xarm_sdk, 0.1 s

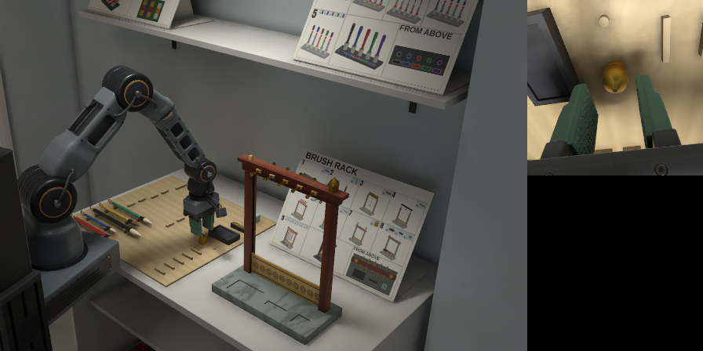R 448 -191 58, 0 0 -100, -96 27 0, 36. Base. Camera -915 -1003 986, 82 37 -43, 42 -91 2
arm.set_servo_cartesian([448.1, -191.1, 57.9, -179.9, -0.1, -105.9])
arm.set_gripper_position(328)
base.move(0.0, 0.0, 0.0)

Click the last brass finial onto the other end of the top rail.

arm.set_servo_cartesian([448.2, -191.8, 54.2, -179.8, -0.1, -105.9])
